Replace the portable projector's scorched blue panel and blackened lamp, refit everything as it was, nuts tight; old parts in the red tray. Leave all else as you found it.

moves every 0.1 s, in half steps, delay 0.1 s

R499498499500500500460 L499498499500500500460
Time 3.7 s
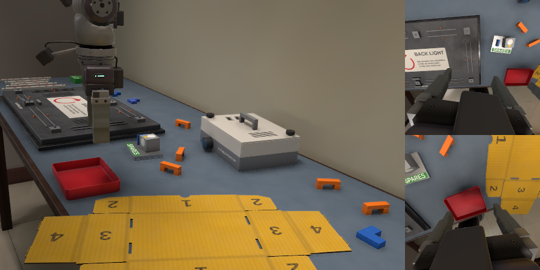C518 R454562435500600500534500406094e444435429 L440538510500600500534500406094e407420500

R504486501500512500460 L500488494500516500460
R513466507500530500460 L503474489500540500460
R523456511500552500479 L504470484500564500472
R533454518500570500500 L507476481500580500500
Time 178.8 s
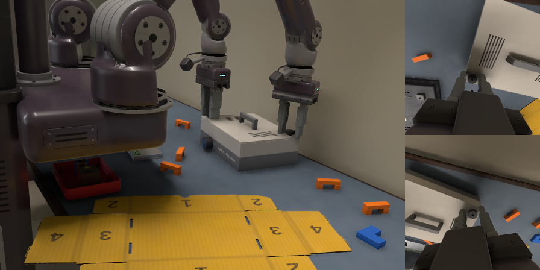C518 R557571481499600500589501455032e519465449 L509571510500600500558500418031e471455503

R499498499501390499500 L500498500500390500500
R499498499501388499500 L499498499500390500500
R499498499499388499500 L499500499500388500500
R500498500499388499500 L499500499500388500500
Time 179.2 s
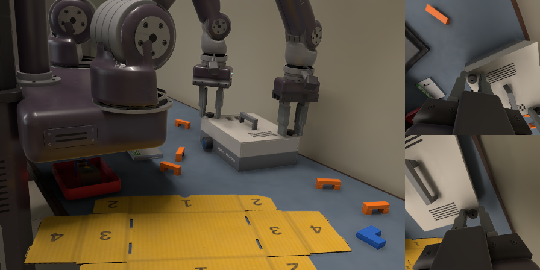C518 R557571480499600500593501537032e519465449 L509571510500600500599500489031e472455503

R499498501500390500500 L499498499501388499500
R497498500501388501500 L499498499501386499500
R499498499503388500500 L497498500499388499500
R499498499501386499500 L499498501499388499500
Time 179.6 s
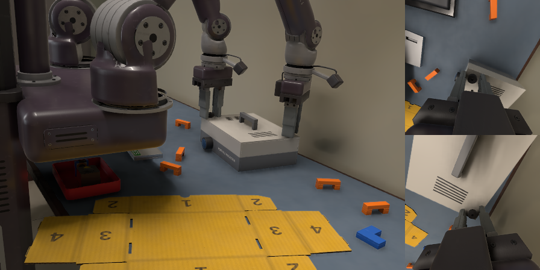C518 R557571481499600499534501594032e519465450 L509571510500600500574500567031e472455503

R499498499501394499500 L500498500500396500500
R499498499500436500500 L499498499500436500500
R500498500500478500500
hold
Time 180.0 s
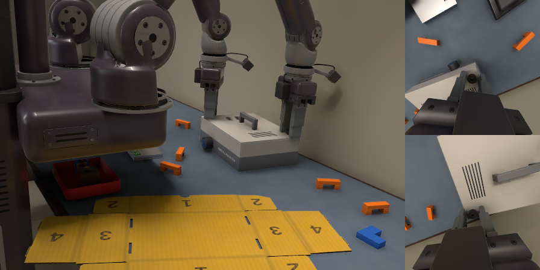C518 R557571480499600500465500594032e519465449 L509571510500600500513500599031e472455503

L499500499500500500500
hold
R499498499500500500468 L499498499500500500469
hold
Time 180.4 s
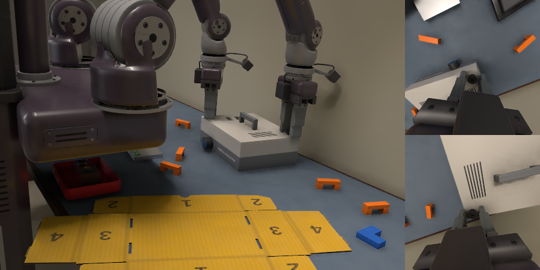C518 R557571481499600500464500593032e519465450 L509571510500600500512500599031e472455503

hold
hold
R497498500500508500500 L500498500501508499500
R497498500500546500500 L500498500501548499500
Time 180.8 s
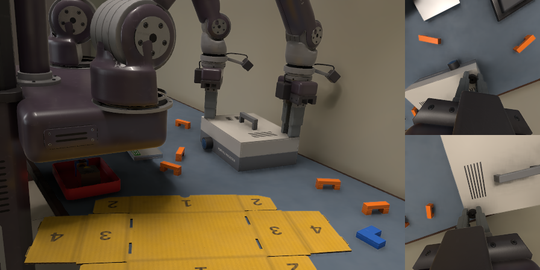C518 R557571481499600500463500593019e519465450 L509571510500600500512500599018e472455503

R497498500500588500500 L500498500501590499500
R497498500500610500500 L499498499501608499500
R497498500500614500500 L499498499501612499500
R497498500500612500500 L499498499501612499500
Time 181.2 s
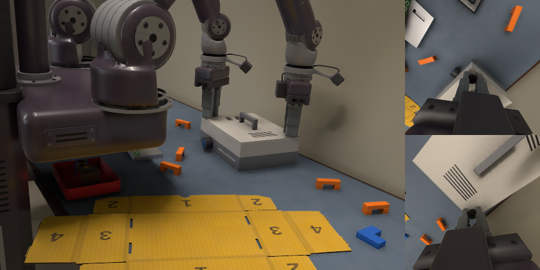C518 R557571481499600500518500598019e519465449 L509571510500600500563500578018e472455503

R497498500500612500500 L499498499501610499500
R497498500499614501500 L499498499501612499500
R497498500499614501500 L499498499501612499500
R497498500499614501500 L499498499501612499500
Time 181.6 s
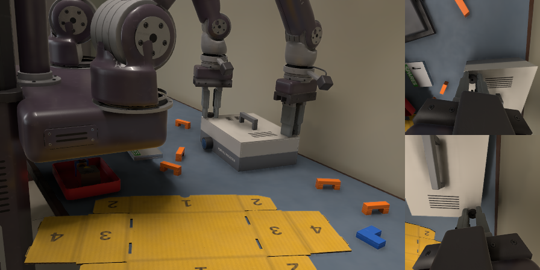C518 R557571480500600500585500552019e518465449 L509571510500600500600500505018e472455503

R497498500499614501500 L499498499501612499500
R497498500500614500500 L499498499501612499500
R497498500500612500500 L499498499500612500500
R497498500500612500500 L499498499500612500500
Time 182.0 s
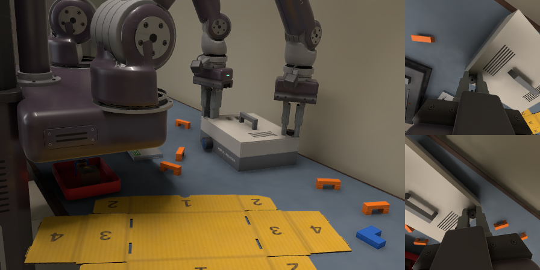C518 R557571480500600500595500469019e518465449 L509571510500600500570500428018e472455503

R497498500500612500500 L497498500500614500500
R497498500500612500500 L497498500500612500500
R497498500500612500500 L497498500500610500500
R499498499500612500500 L497498500500610500500
